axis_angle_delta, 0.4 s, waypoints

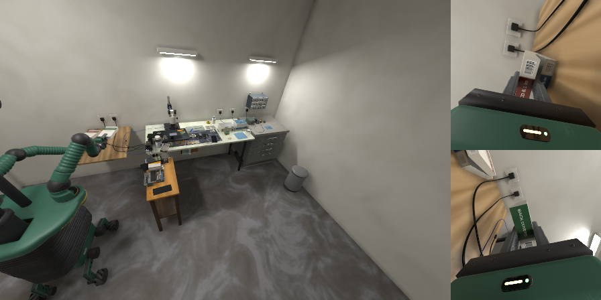R 677 -302 171, 99 -13 0, 0 0 100, 33. L 843 -54 64, 98 -14 -13, -13 2 -99, 33. Base. Camera -840 -940 1105, 73 -31 -61, -30 -95 12

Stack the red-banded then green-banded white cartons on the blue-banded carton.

right position: 0.0 0.0 0.1; rotation: -0.09 -1.00 0.00 0.2; gripper: 0.0
left position: 0.1 0.0 0.0; rotation: 0.58 0.78 -0.23 0.2; gripper: 7.3
base: 0.0 0.0 0.0
